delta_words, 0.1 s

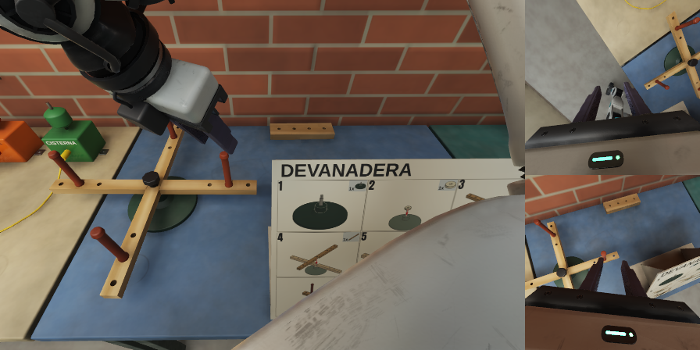R -75 244 295, 23 86 45, 88 1 -47, 42. L -443 158 17, 0 100 0, 45 0 89, 54. Base. Head -31 48. Camera 502, 0 74 67, 100 0 0

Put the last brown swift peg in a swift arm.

R right 7 up 15 near 6 tipaway 0 L right 0 B500500500
